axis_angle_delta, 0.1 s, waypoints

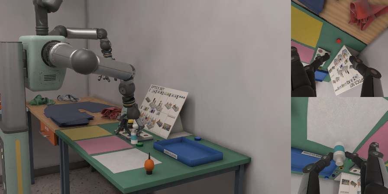R 368 -411 124, 21 12 -97, -49 87 0, 26, tips 0 -23 144, 23 85 143, 0 20 146, -23 85 143. L 573 277 306, 10 -20 -97, 91 42 1, 51, tips 0 35 145, 23 -102 129, 0 -34 147, -23 -102 129. Base. Camera -375 -1784 566, 50 85 -17, 86 -51 0

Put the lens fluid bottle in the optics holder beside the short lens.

right position: 1.7 1.9 0.3; rotation: 0.07 -0.05 1.00 4.0; gripper: 1.2; thumb: 0.0 1.2 -0.4; index: 0.0 0.5 -0.3; middle: 0.0 -1.9 -0.7; ring: 0.0 0.5 -0.3
left position: 0.0 0.1 0.0; rotation: -0.26 0.68 0.68 0.6; gripper: 5.2; thumb: 0.0 0.1 0.0; index: 0.0 0.0 0.0; middle: 0.0 0.0 0.0
base: 0.0 0.0 0.0
